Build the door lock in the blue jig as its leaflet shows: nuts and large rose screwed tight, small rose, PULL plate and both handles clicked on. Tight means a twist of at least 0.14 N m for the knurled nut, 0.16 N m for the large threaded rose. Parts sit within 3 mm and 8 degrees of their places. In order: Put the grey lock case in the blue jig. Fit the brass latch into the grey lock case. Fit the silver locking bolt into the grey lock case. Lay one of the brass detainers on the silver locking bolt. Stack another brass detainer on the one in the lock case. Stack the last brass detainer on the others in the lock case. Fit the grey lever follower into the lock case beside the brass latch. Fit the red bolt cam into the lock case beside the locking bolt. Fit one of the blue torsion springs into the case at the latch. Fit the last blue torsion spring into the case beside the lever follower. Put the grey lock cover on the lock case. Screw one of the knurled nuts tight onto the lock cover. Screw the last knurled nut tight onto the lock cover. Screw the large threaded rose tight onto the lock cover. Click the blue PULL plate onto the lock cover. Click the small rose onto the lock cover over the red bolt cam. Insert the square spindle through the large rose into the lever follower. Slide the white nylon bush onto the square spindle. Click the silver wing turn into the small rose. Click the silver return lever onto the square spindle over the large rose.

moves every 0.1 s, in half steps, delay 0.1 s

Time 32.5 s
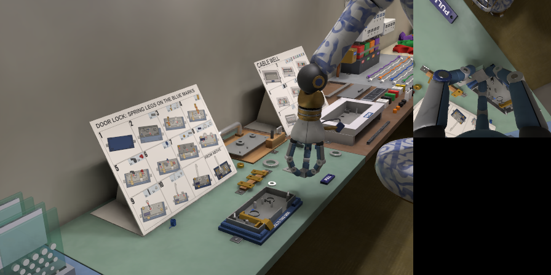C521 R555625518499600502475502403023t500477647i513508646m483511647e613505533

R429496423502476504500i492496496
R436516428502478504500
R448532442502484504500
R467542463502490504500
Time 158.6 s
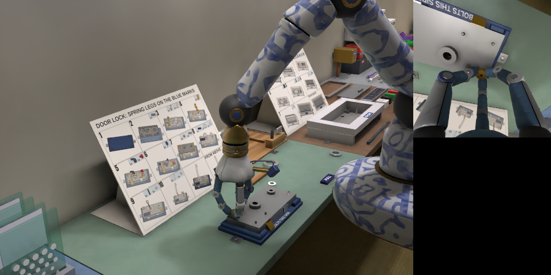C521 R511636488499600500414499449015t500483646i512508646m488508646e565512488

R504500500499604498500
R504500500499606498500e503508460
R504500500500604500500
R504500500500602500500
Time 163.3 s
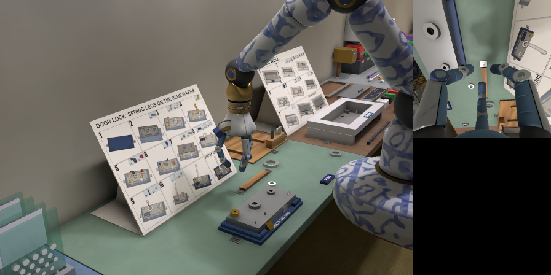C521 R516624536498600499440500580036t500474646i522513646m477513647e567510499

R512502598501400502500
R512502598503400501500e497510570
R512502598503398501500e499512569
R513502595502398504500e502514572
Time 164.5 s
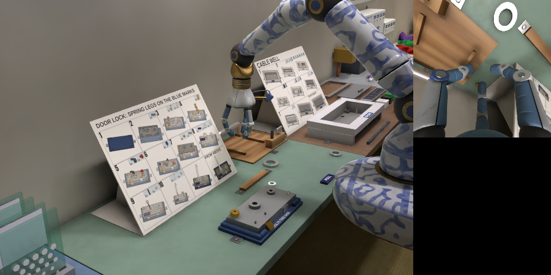C521 R521625597497600497469496405036t500474646i522513646m477513647e570525548

R402504507504460503500
R393514483501482502500
R405528476
R440542482
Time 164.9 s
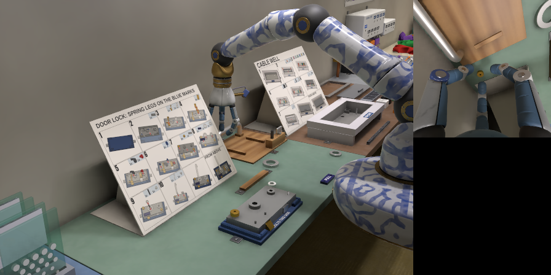C521 R502627599498600496496496400036t500474646i522513646m477513647e560540550

R474548489
R493532495
hold
hold
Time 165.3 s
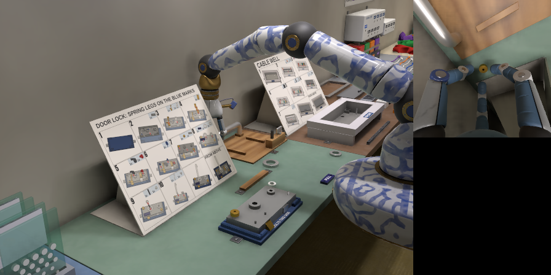C521 R496635597497600497495497400036t500474646i522513646m477513647e558545551

hold
R493514490
R486526483503500501500
R488532486e484512488
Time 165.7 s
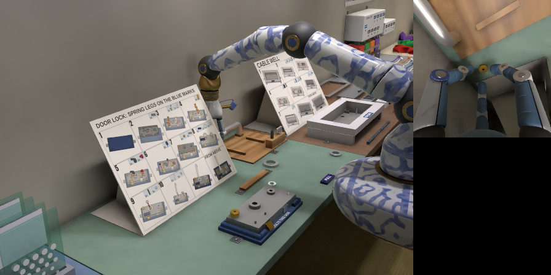C521 R495637595497600497495497400036t500474646i522513646m477513647e556546550

R494532494
R497530499
R500526500
R500516500
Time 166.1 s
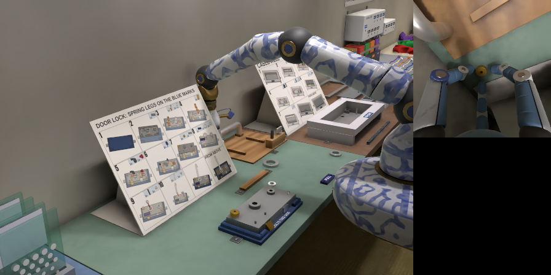C521 R494643594497600498495498400036t500474646i522513646m477513647e555549549

hold
R500500500
hold
Rt500502500i498499500m503498500
Rt500504500i496498500m505497500
Rt500504500
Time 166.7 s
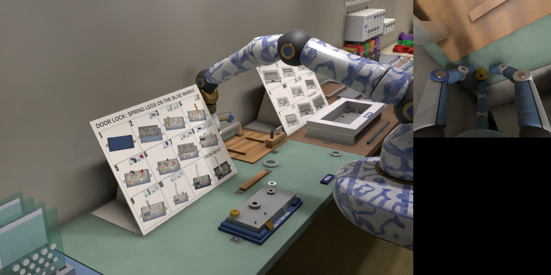C521 R494645594497600498495498400032t500476646i521512646m479512647e554550549

Rt500504500i496498500m505497500
Rt500504500i496497500m505497500
Rt500504500i496497500m505497499
Rt500504500i496497500m505497499
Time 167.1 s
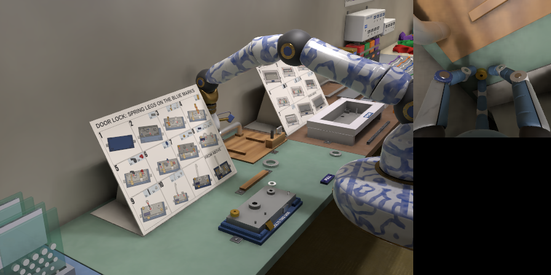C521 R494645594497600498495498400022t500480646i517510647m484509647e554550549

Rt500504500i496498500m505497500
Rt500501500i499500500m501500500
Rt500504498i495497497m506497497
Rt500508496i490494494m511493493
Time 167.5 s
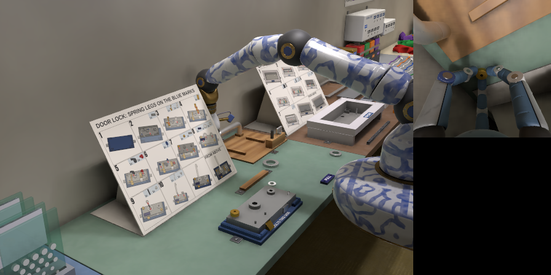C521 R494645594497600498495498400018t500482647i515509647m486508648e554550549

Rt500511494i486492492m514491491
hold
Rt500510495i488493493
Rm512492493
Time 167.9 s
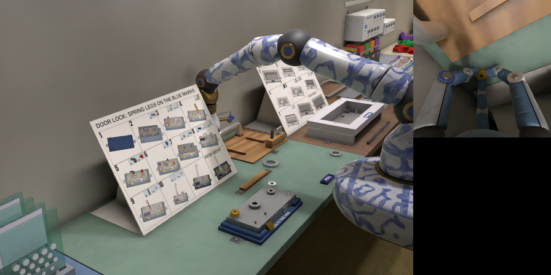C521 R494645594497600498495498400015t500483646i513508646m488507646e554550549

hold
hold
R511474499t500509496i491494495m510493494
R529452498t500507497i493495496m508494495
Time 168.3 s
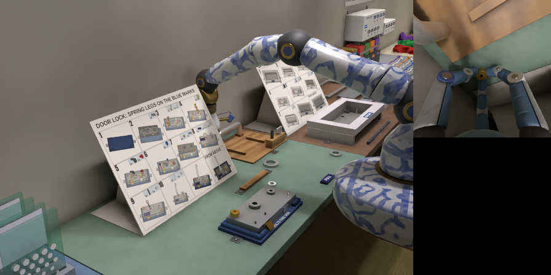C521 R494645594497600498495498400015t500483646i513508646m488507646e555548549

R571460496i492494496
R605484493t500508497m509493495
R623494493t500509496i490494495m510493494
R624496485t500510496i489493494m511492494
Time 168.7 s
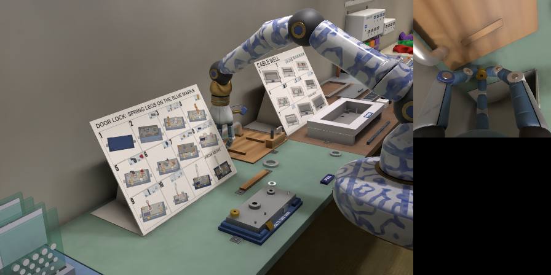C521 R511638593496600498495498400016t500482646i514508646m487507646e566530548

R612496463t500511495i488493493m512492493
R590494436e540436465
R550490407i489493494
R510488392
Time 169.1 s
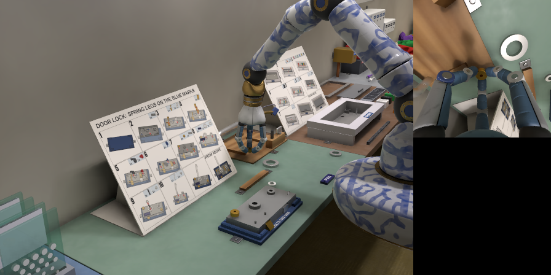C521 R533637580496600499495498400015t500483646i513508646m488507646e576515541

R494498412
R493508440t500509496i491494496m510493495
R496508471t500508496i493494496m508494495
R497502490t500508497m507494496
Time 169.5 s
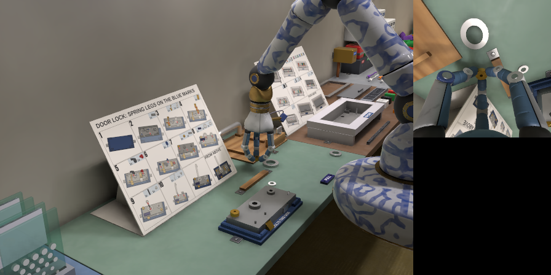C521 R533637566496600498495498400016t500483646i514508646m487507646e575512535

hold
Ri493495496
B500501500
B496505500
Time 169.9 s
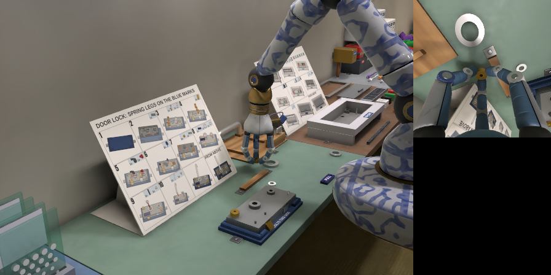C521 R532637566497600498495498400016t500482647i514507646m487507646e575512535

B489512500
B482520500
B477525501
B475527501
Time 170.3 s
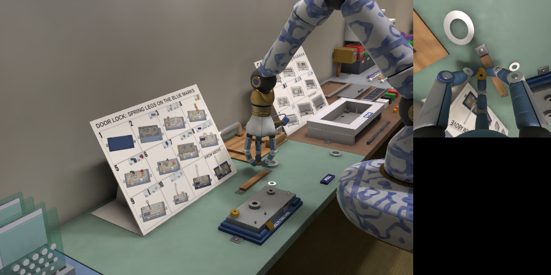C521 R535637556497600498495498400016t500482647i514507646m487507646e578512525

B476526500
B480522500
B487514500
B494507500
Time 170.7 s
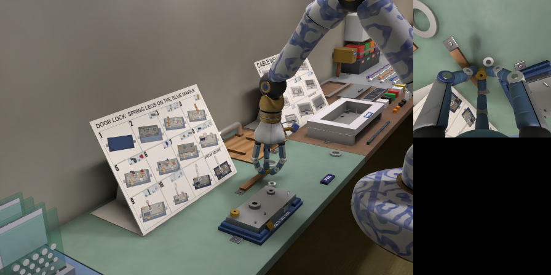C521 R539637544497600498495498400016t500482647i514507646m487507646e581512513

R499500503
hold
hold
hold
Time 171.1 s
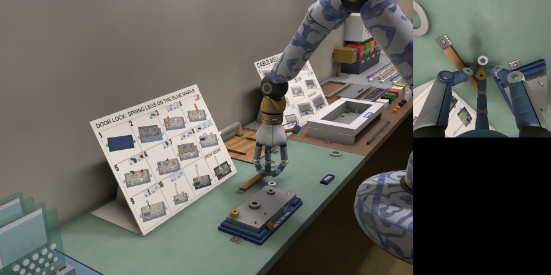C521 R539637543497600498495498400016t500482647i514507646m487507646e582512512

R505484484500486500500
R511470462502468499500
R520466432502446499500
R528468408502426499500
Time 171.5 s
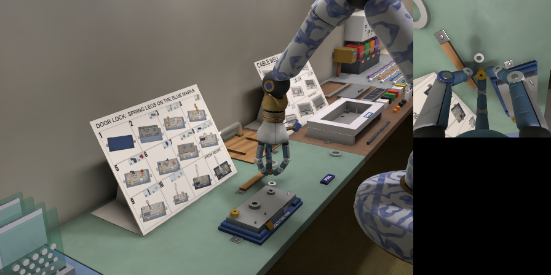C521 R541632535497600498519499402016t500482647i514507646m487507646e586507507

R530468400501420497500t500509495i493494496m507493495
R529472402501422497500t500510495i492493496m509493495
R521490430499442498500t500511494i490493494m510492494
R514508458499464498500t500512495i489492494m511492494
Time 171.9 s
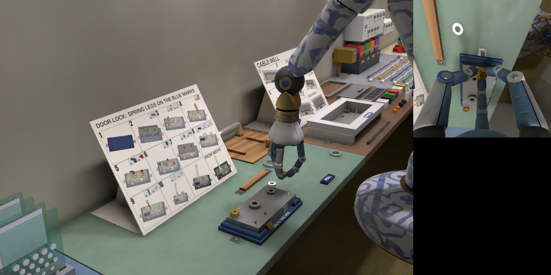C521 R548627516499600499566500425016t500483646i514507646m487507646e595500499

R506510481497482499500
Rt500510496i492493496m509493495
Rt500508496i494495497m507494496
Rt500509496
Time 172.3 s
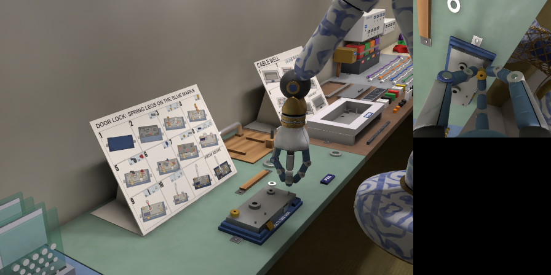C521 R548629514499600498572499431016t500482646i514507646m487507646e594501499

hold
hold
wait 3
R501510497
R501518493
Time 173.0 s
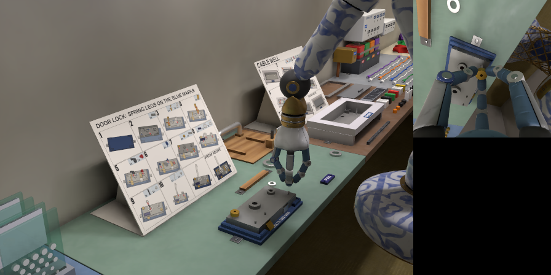C521 R548629513499600498572499431016t500482646i514507646m487507646e594501500

R499516494
R499510498
R500510500
R500512500
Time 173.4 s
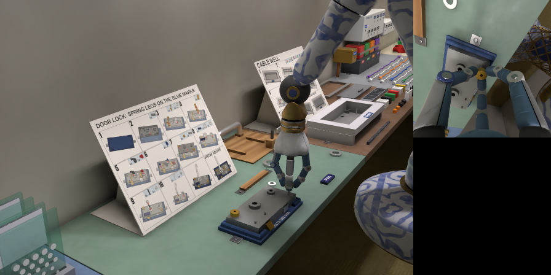C521 R548632513499600498572499430016t500482646i514507646m487507646e592502501

R500516500
R500520500
R500514500
hold
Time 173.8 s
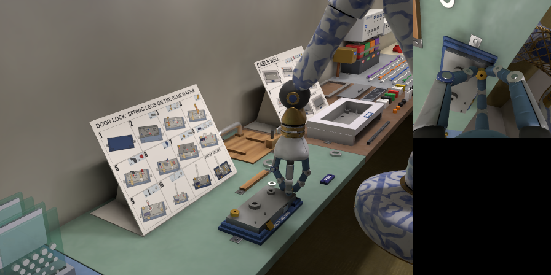C521 R548636513499600498572499431016t500483646i514507646m487507646e589504502

Rt500510495i492493495m508493495
Rt500511495i491492495m509492495
R500502500500508500500t500512495i490492494m510491494
R500502500501544497500
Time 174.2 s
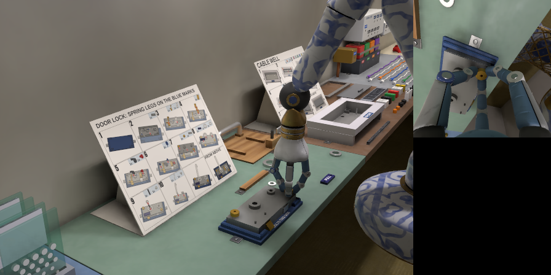C521 R548636513499600498570499429016t500483646i514507646m487507646e589504502

R500502500501584497500
R500502500499602498500e485500472
R503502501499606498500
R503502501499606498500
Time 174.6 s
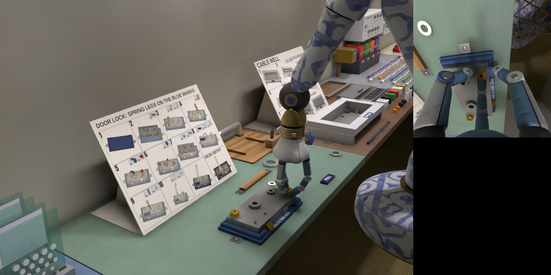C521 R548636513499600498509498400016t500483646i513507646m487507646e586504496

R503502501499608498500
R503502501498608496500
R503502501498608496500
R504502498498608496500
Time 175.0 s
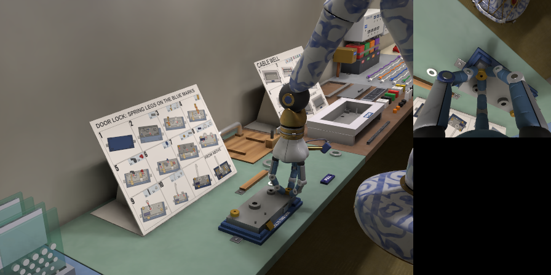C521 R548636513499600498428498431015t500483646i513508646m487507646e584504492

R504502498499606498500
R504502498499606498500e485506467
R504500498499606498500
R504500498498608496500
